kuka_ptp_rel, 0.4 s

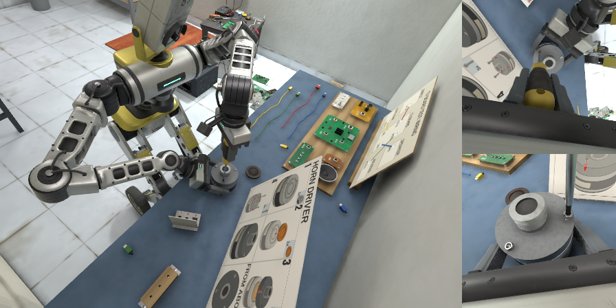R joints 83 55 -101 129 -152 31 58, 440 -51 804, 57 65 -50, 76 -66 0, 92. L joints 129 -13 -117 47 -38 94 121, 464 -79 994, 0 -1 -100, -93 36 0, 32. Torso joints 238. Base. Camera 749 -440 1538, -39 51 -77, 71 69 10

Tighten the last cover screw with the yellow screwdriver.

R: GRIP(88.0)
L: PTP_REL {A1 -3.66, A2 0.47, A3 7.59, A4 -1.53, A5 -8.12, A6 3.17, A7 -47.15}
L: GRIP(17.6)
